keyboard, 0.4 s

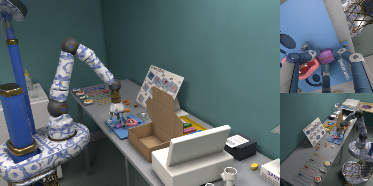R -170 735 1494, 0 100 0, -89 0 46, 34, tips 0 -25 146, 21 12 146, -22 12 146. Base. Camera 1657, -2 34 94, 100 5 0

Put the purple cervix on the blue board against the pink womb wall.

> x2 thumb 0 -10 4 index 12 7 6 middle -11 8 5
